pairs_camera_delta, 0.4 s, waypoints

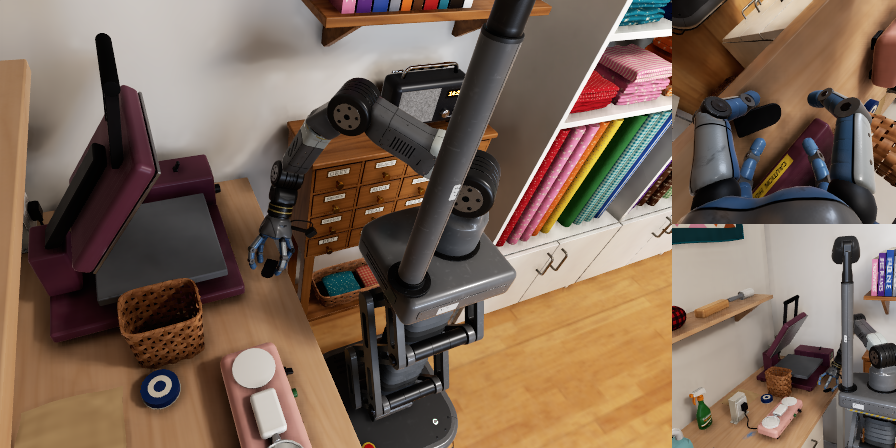R -168 101 1122, -22 96 19, -77 -5 -64, 70, tips 0 -42 123, 42 0 123, 0 42 123, -42 0 123. Camera 925, 12 -69 -71

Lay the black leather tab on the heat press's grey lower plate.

position x=-1 y=+10 z=+6 rotation rx=+0.1 ry=-0.1 rz=+0.3 grip=+1 thumb thumb_x=+0 thumb_y=+0 thumb_z=+0 index index_x=+0 index_y=+0 index_z=+0 middle middle_x=+0 middle_y=+0 middle_z=+0 ring ring_x=-1 ring_y=+0 ring_z=+0
